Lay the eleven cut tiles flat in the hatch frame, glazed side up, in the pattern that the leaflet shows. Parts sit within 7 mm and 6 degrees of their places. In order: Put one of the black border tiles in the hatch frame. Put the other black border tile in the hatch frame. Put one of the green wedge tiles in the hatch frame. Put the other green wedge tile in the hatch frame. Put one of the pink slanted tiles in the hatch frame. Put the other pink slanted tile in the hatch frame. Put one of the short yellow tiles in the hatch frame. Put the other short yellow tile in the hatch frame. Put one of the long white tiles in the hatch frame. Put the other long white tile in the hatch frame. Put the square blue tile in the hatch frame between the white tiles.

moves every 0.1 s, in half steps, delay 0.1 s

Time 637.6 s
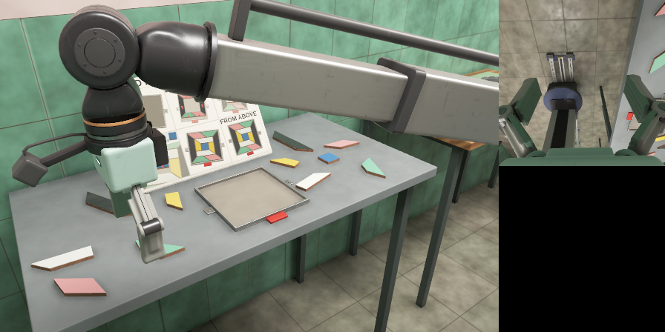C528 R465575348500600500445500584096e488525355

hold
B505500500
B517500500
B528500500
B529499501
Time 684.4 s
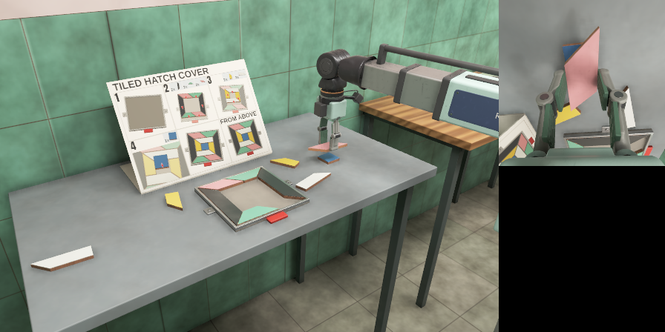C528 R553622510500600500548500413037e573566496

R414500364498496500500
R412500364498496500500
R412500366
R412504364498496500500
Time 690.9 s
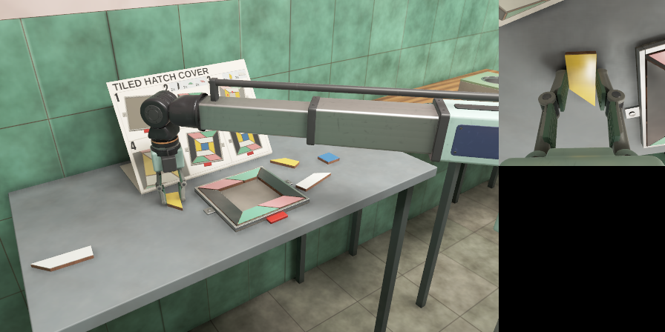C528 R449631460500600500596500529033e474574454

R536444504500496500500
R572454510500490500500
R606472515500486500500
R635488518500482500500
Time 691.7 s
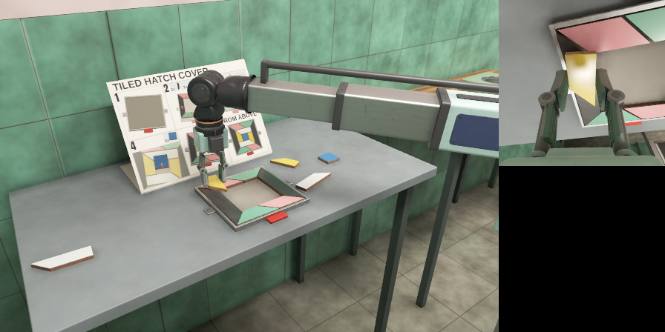C528 R476621464499600500592500540033e503566457

R642524519500482498500
R610524516502486500500
R576518509502490500500
R540510505
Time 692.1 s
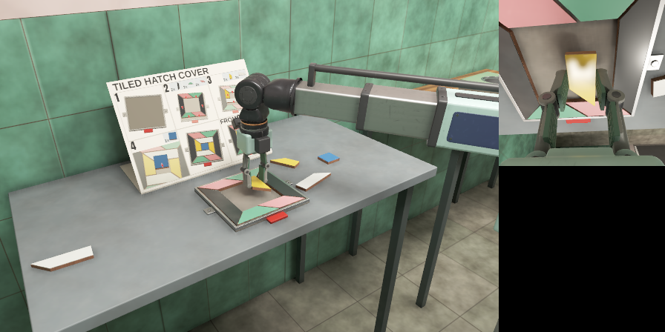C528 R504625468500600500586500551033e527569459

hold
hold
hold
R497506503500498500500
R495510503
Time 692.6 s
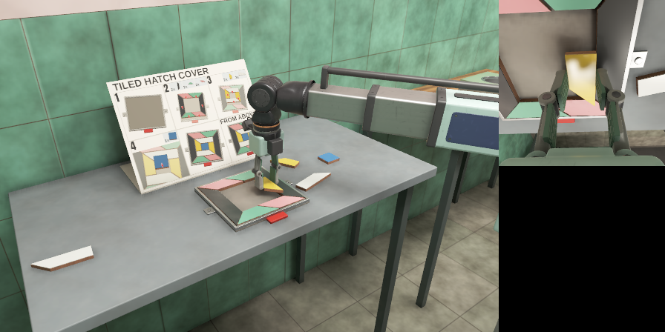C528 R509626469500600500585500553033e532570459

R495516503
R498516500
R502512500
R504506499
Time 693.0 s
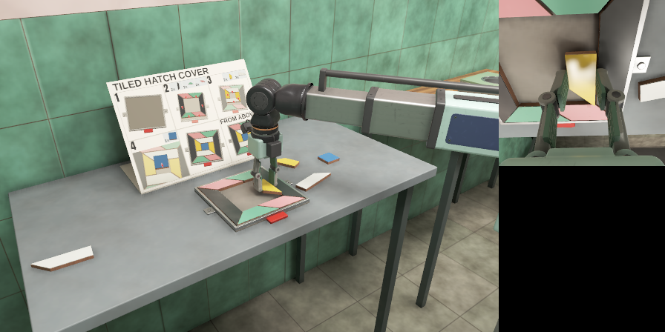C528 R508629469500600500584500554033e531572459

hold
R502500500500500500510
R502500500500500500507
hold
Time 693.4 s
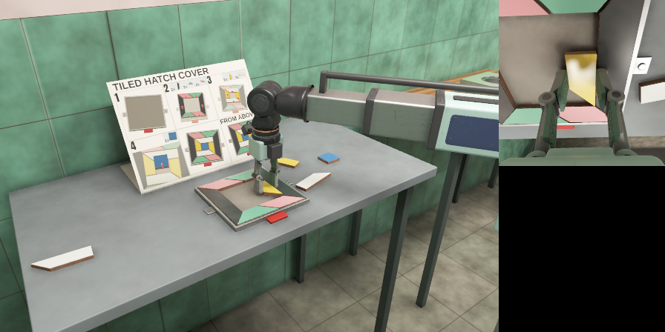C528 R508629469500600500584500554034e531573459

R500500500
hold
hold
R501492504500498500500
R505482511500496500512
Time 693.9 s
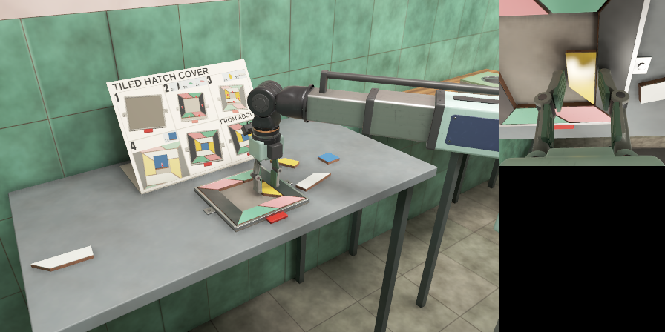C528 R508629469500600500584500554040e532573459

R517470539500486500500
R530464571500476500500
R548474612500464500500
R559490641500454500500
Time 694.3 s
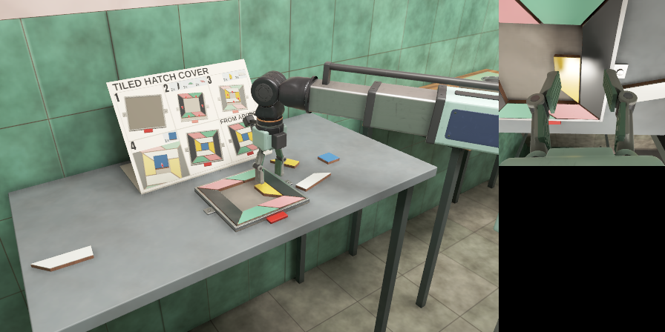C528 R512625476500600500579500562052e534570464

R563510652500450500500
R560520646500452498500
R548520614500462498500
R535516580502474500500
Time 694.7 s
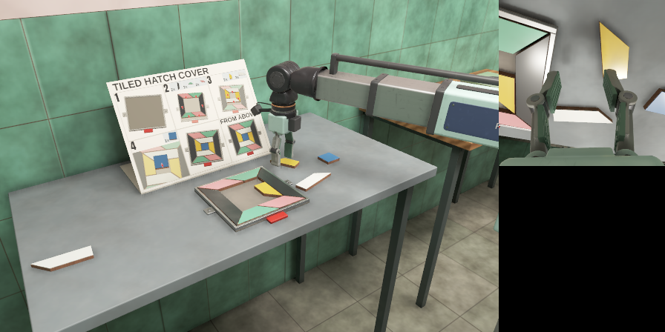C528 R522626501500600499559501581052e542569485

R518510543502486500500
hold
hold
hold
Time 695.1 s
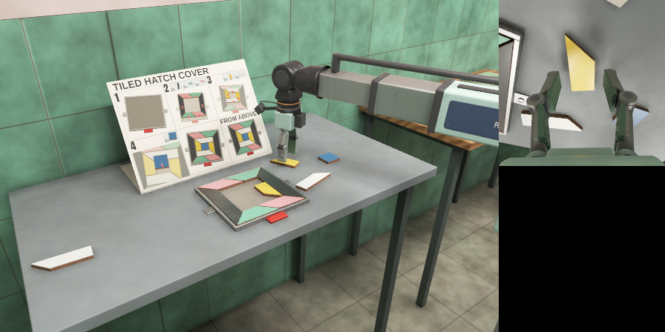C528 R525627509500600500551500586052e545571494

hold
R500510500
R500520500
R500524500
R500520500
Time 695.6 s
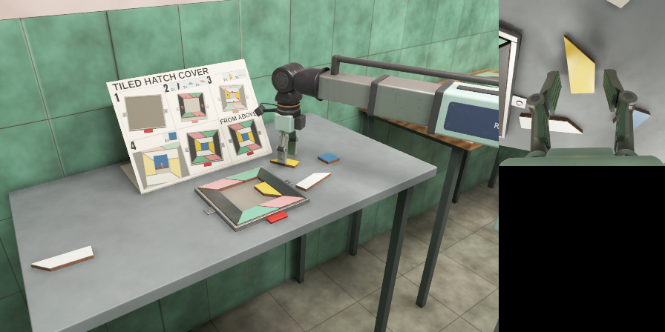C528 R525629509500600500552500586052e545572494

R500512500
R500508500
hold
hold
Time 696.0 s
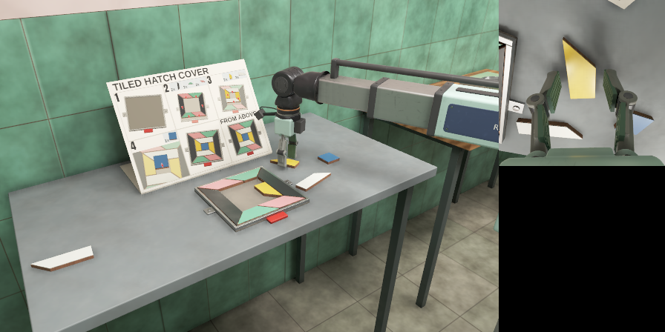C528 R525632509500600500552500586052e545575494

R500500500500498500477
hold
hold
hold
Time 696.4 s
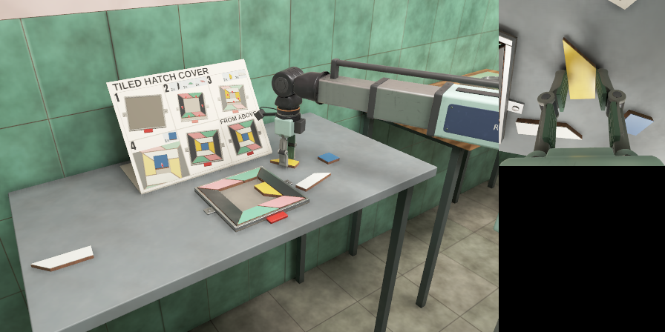C528 R525632509500600500551500586033e545575494

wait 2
R500486500
R499470496500502500500
R491452486500504500500
R477444470500508500500
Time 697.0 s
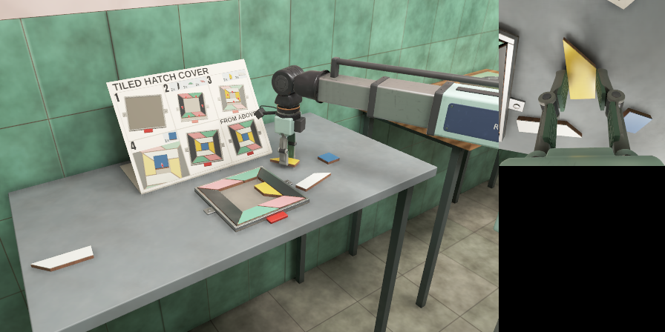C528 R525630509500600500551500586033e545573494

R454454443500516500500
R434472417500524500500
R414488392500532500500
R405498378500534500500
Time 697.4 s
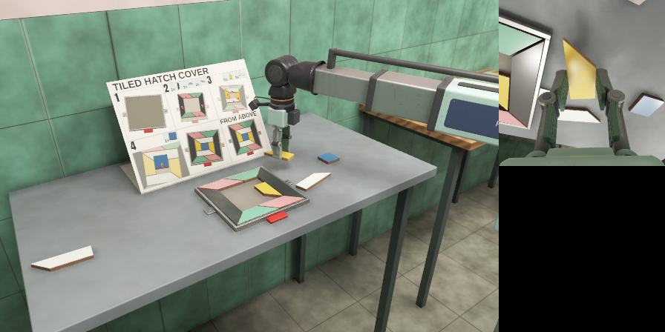C528 R520622503500600500556500583033e539567487

R399504371498536500500
R399510369498536500500
R402518375498536502500
R410526385500532502500
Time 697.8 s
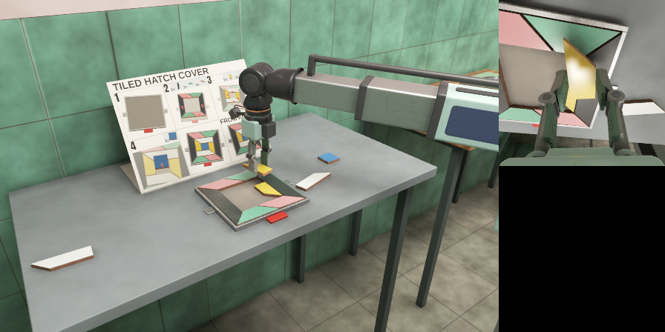C528 R504622482501600500572499570033e524567469

R431524411500526500500
R453518439498518500500
R474510469
hold
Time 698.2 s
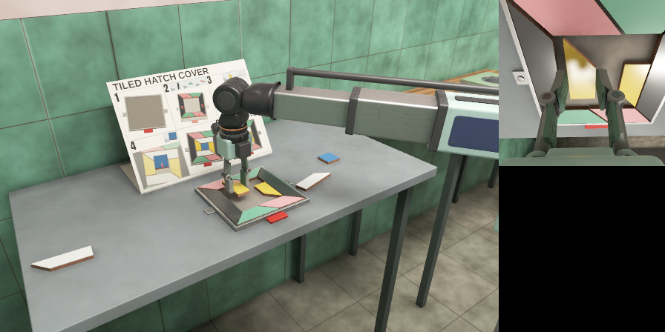C528 R490626464501600501583499556033e512570455

R497502497
hold
hold
R502504502500498500500
R502508502
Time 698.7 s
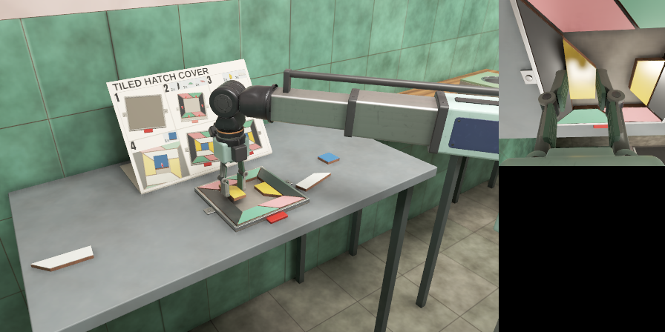C528 R488627461500600500585500553033e511571454

R502512502500496500500
R500512502
R500510500
R498506498
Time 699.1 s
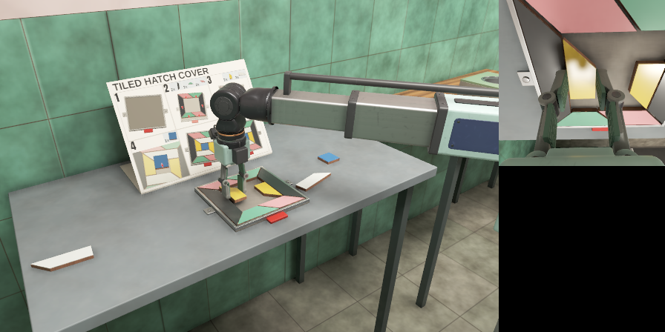C528 R488628461500600500584500555033e512572454

hold
R498500498500500500510
R500500500500500500507
hold
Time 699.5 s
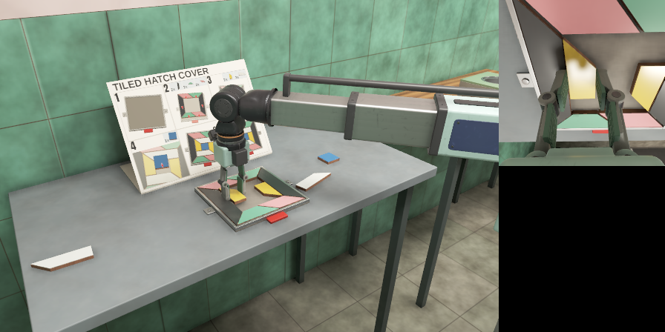C528 R488629461500600500583500555033e511573454

R500500500
hold
hold
R504490501500504500500
R512480506500510500512
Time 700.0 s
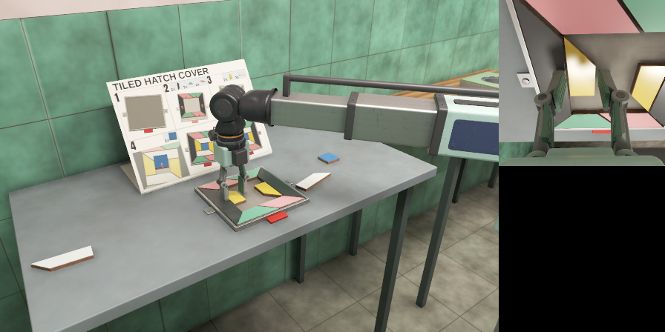C528 R488629461500600500583500555040e511573454

R538466514500528500500
R567462526500550500500
R607470539500578500500
R635482551500598500500
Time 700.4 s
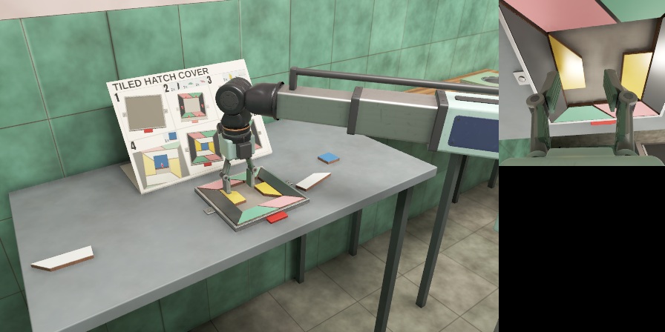C528 R493625463500600500590500543052e517569455

R655498559500612500500
R659508560500616500500
R655518557502614500500
R641524552502604498500
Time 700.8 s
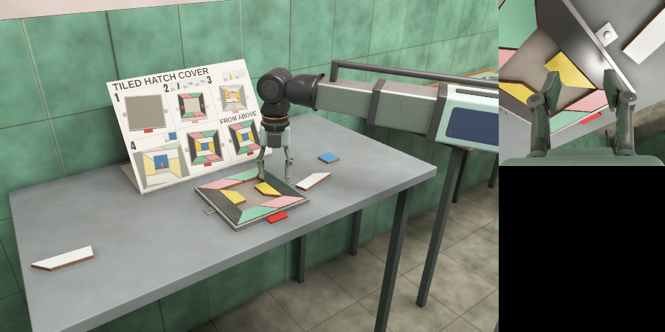C528 R517623473499600500599501483052e540568462

R610524541500582498500
R574518528500556498500
R540510515500532500500
hold
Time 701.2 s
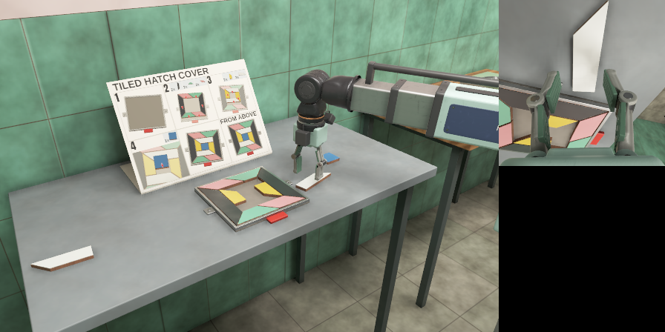C528 R536626480500600500579500439052e559571468

hold
hold
hold
R498510500
R497520503
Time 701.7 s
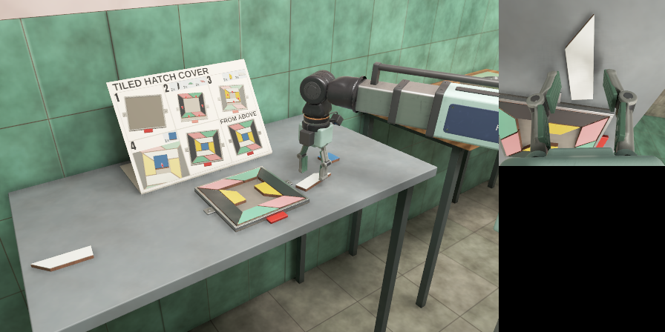C528 R540627481500600500573500431052e561571468

R497524503
R498520502
R500512500
R500508500
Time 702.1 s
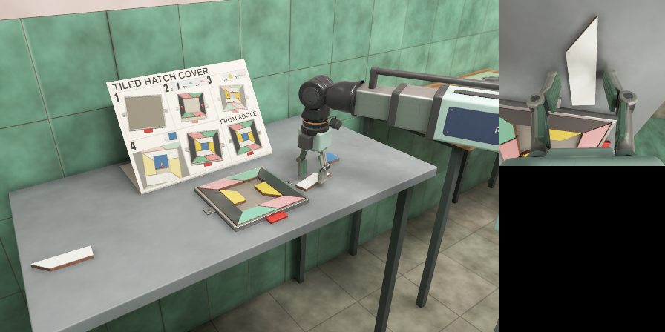C528 R539630481500600500573500431052e561574468

hold
hold
R500500500500500500477
hold
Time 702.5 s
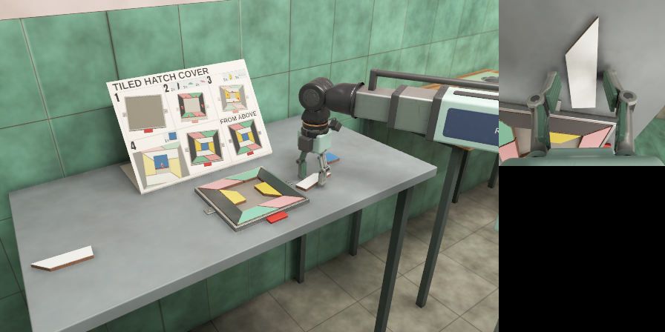C528 R539632481500600500573500431052e561575468

hold
hold
hold
hold
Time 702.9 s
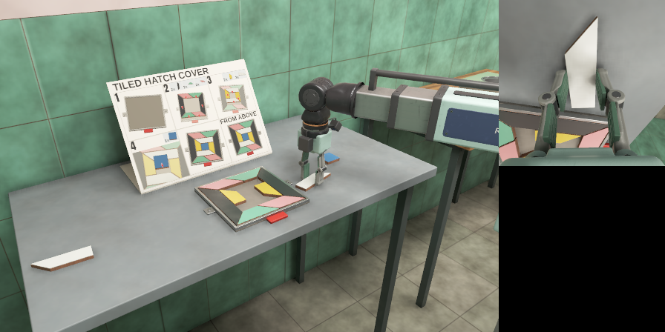C528 R539632481500600500573500431033e561575468

R500500500500500500495
hold
hold
R500486500
R498470498
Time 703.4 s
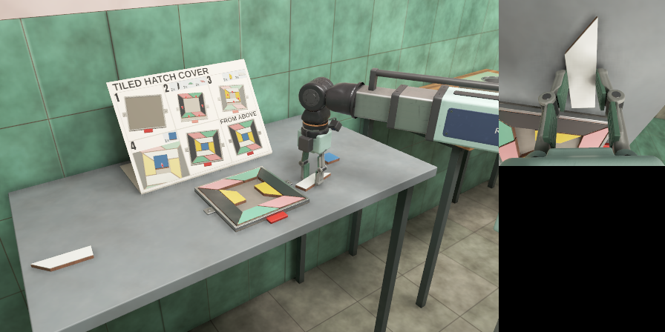C528 R539632481500600500573500431033e561575468

R488452491500502500500
R471444480500506500500
R441454458500512500500
R410474438500516500500
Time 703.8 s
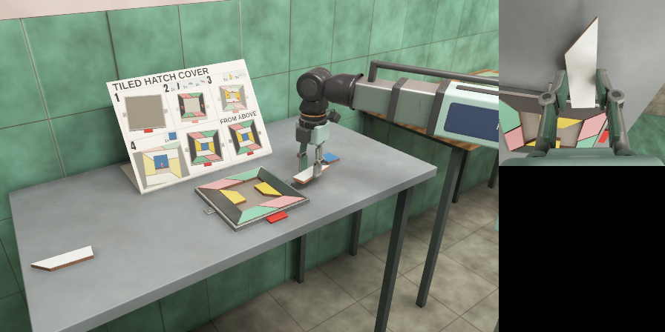C528 R537624479500600500571500430033e559569467

R386494421500522498500
R373506412500524500500
R373518410500524500500
R382524416500522502500
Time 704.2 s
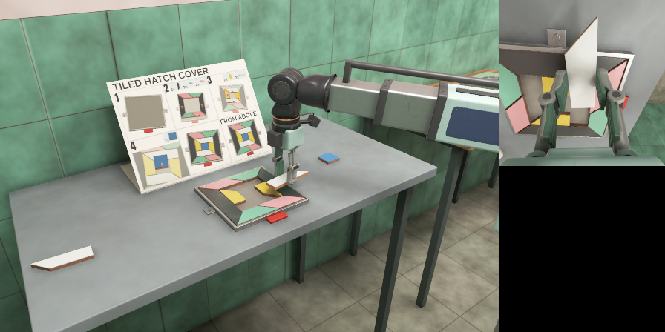C528 R518622466501600501562500422033e543567458

R409524434498518500500
R436518455498512500500
R468510477
R485504489
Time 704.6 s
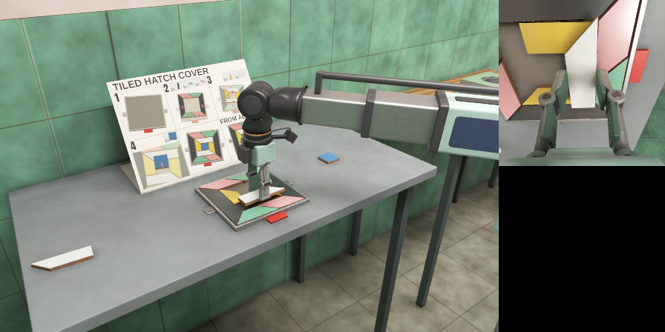C528 R503626456501600500555500416033e527570448

R497502497500502502500
hold
R500500500
hold
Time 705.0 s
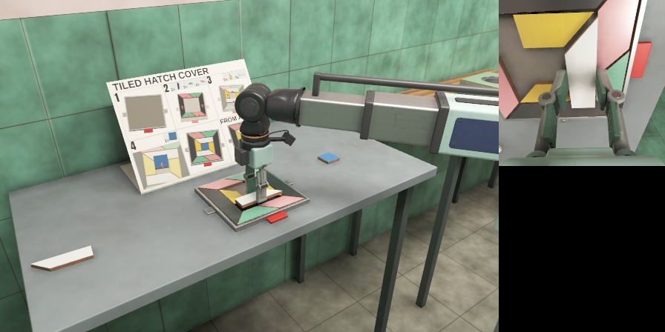C528 R502627455500600500553500415033e526571447

R500502500
R500506502
R500510502
R498512502
R498510500
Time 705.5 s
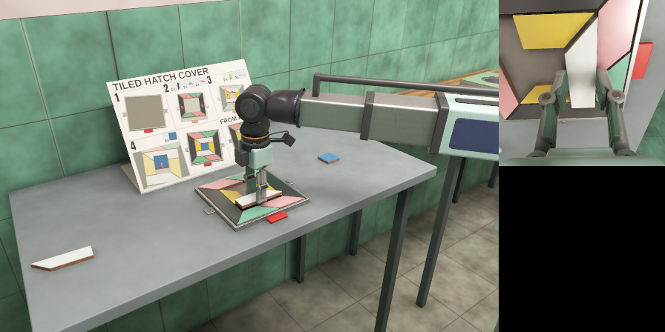C528 R502628455500600500553500415033e526571447

R500508500
R500504500500500500510
R500502500500500500507
R500500500
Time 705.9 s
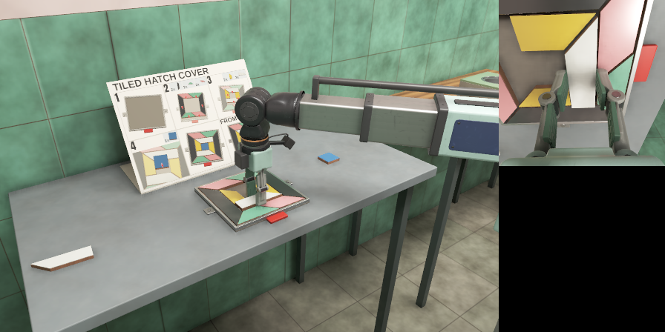C528 R502629455500600500553500415033e525573448

hold
hold
hold
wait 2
R496490499500496500500
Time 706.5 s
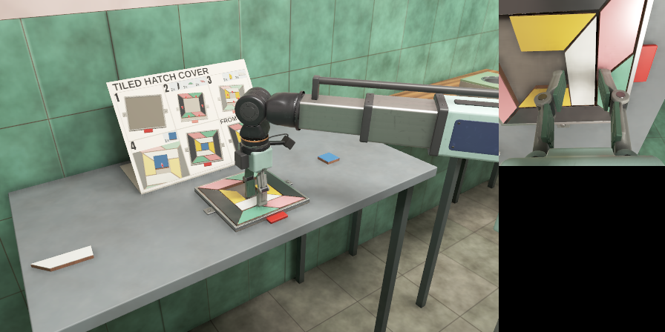C528 R502629455500600500553500415040e525573448

R488480494500490500512
R465468483500468500500
R440464469500444500500
R405470452500414500500
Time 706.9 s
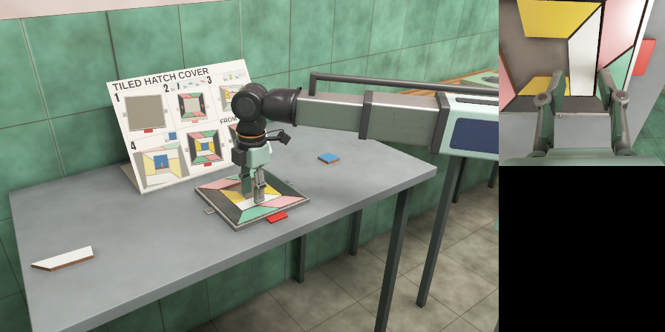C528 R498626453500600500562500421045e524570447

R378482440500390500500
R361492429500374500500
R354498427500368500500
R354500427500366500500
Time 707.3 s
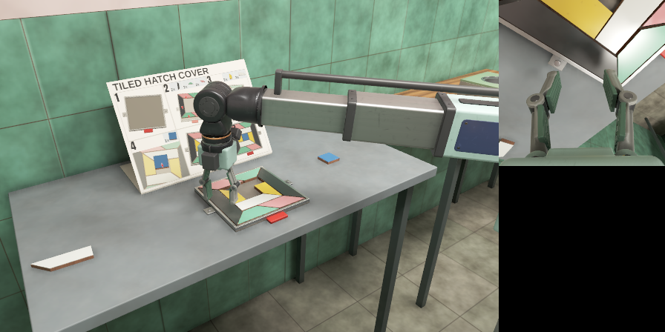C528 R478622443500600500596500474052e506567439

R352500427500366500500
R352500427500366500500
R352500425500366500500
R354500425498366500500
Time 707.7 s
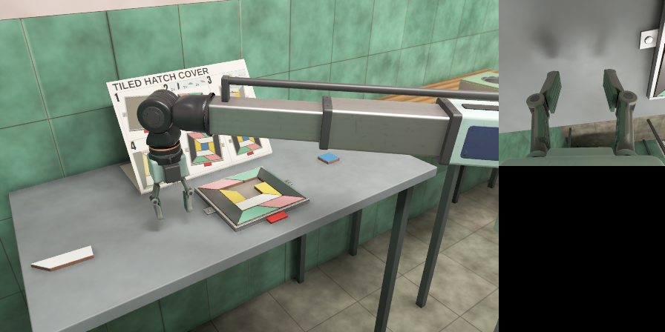C528 R453622431500600500587500550052e481567429

R354502426498366500500
R354506427500366500500
R354510426500366500500
R361518429500372500500
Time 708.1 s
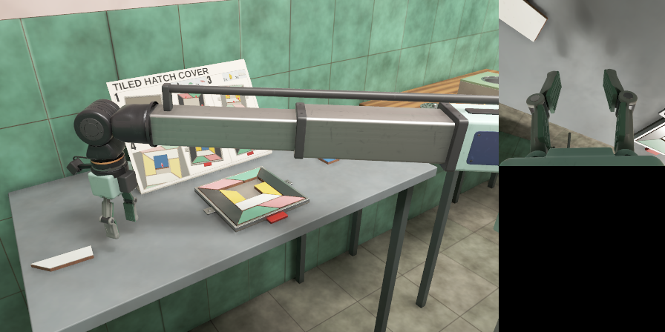C528 R428623418500600500525500597052e456567418

R373524437498384500500
R403524450498410502500
R433520466498436502500
R465510479500464502500
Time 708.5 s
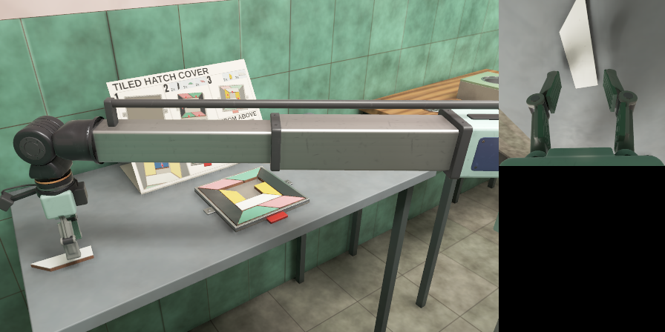C528 R408627408500600500463500593052e434570408

R484504491
hold
hold
hold
R500510502
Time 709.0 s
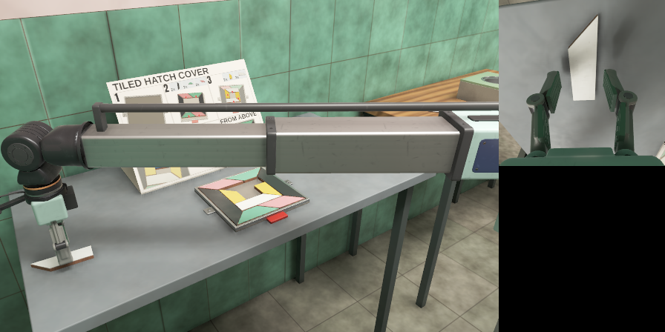C528 R404627406500600500452500588052e429571406

R499518504500502500500
R498522502
R498518502
R500512500
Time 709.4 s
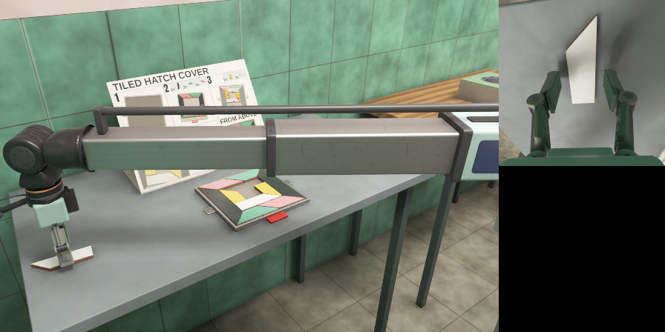C528 R404630407500600500453500588052e429573406

R500508500
hold
R500502500500500500477
hold
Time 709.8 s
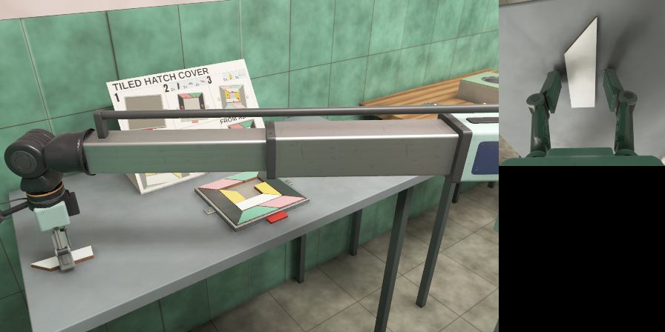C528 R404631407500600500453500588052e429575406

hold
hold
hold
hold
R500486500
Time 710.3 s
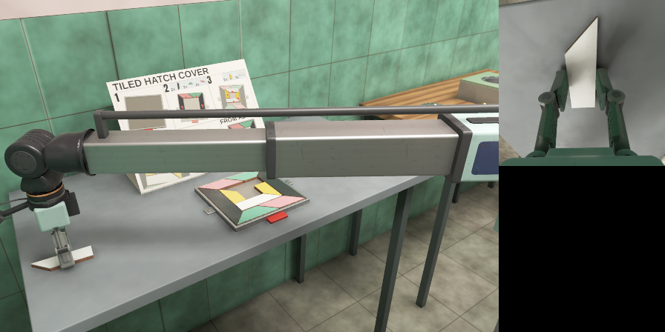C528 R404631407500600500453500588033e429575406

R502470502
R512450509
R527442520
R555454543
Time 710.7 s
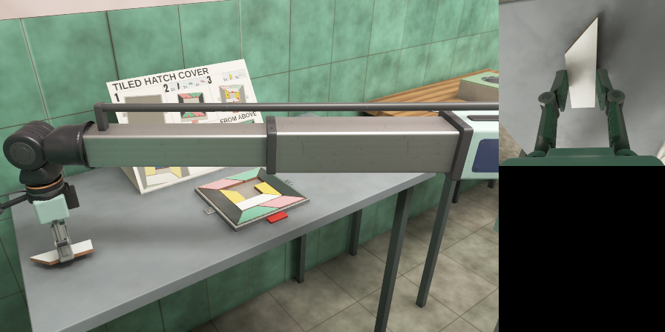C528 R405626407500600500453500588033e430571407

R584472563500498500500
R608490580
R621496591500496500500
R626498594
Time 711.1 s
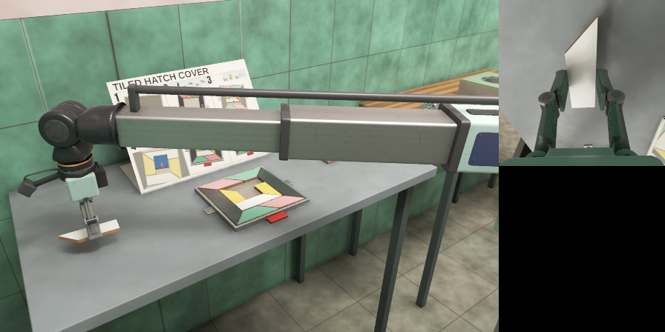C528 R419622418500600500453500588033e442566415

R627500596500496498500
R628500596
R629500598500496498500
R629498598
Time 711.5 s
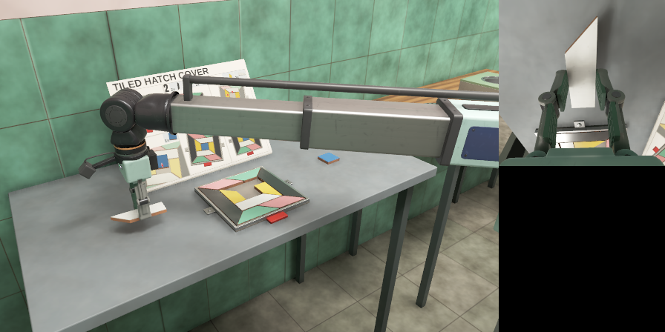C528 R441622435500600500451500587033e463566430

R628498596
R628500596502498500500
R628500596502496500500
R628504596
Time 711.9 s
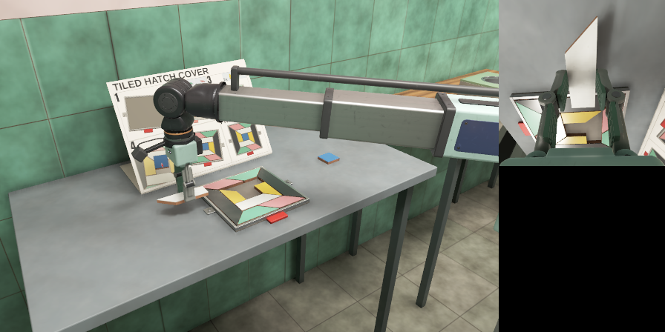C528 R463622451500600500449500586033e485566444

R626508596500496500500
R621518591
R611524583
R586524564502498500500
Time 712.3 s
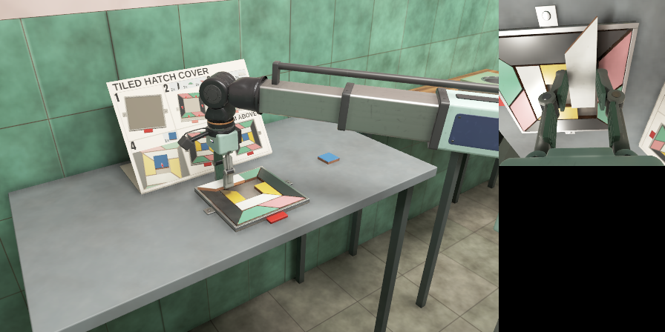C528 R484623467500600500448500585033e506567458

R560518546
R532510525
hold
R505502503500500498500
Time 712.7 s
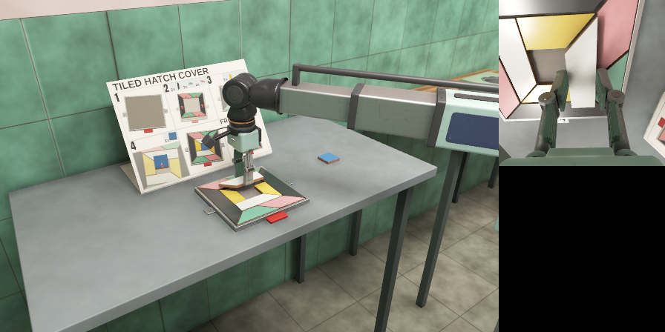C528 R494626475500600500447499585033e517570465

hold
hold
hold
R498504498500498500500
R498508498
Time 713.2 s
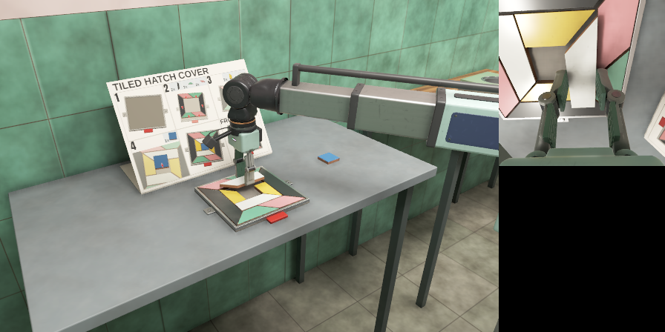C528 R495626475500600500447500585033e517570466

R498512498
R500514498
R500510500
R500508500500500500510
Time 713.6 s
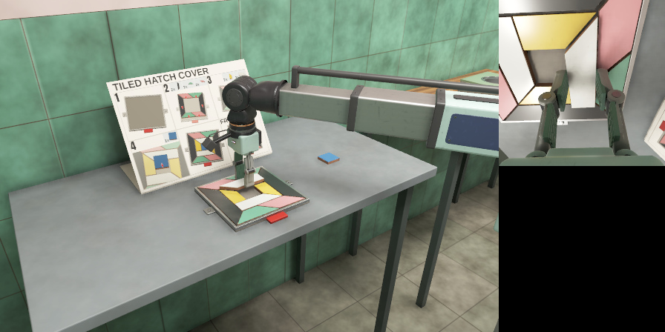C528 R494628475500600500446500584033e517572465

R500502500500500500507
hold
R500500500
hold
